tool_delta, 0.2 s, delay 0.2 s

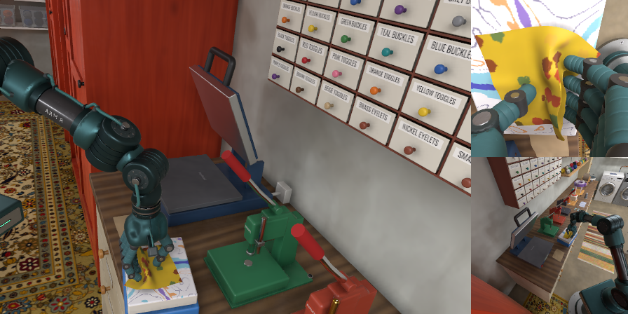R -130 633 645, 1 100 1, -94 1 -35, 29, tips 0 -25 144, 35 23 147, 12 23 147, -12 23 147, -35 22 147. Camera 734, 6 46 89, 99 -12 0

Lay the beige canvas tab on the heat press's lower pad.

R479502453504500500501t500499500i500500500m500501500r500500500l500500500
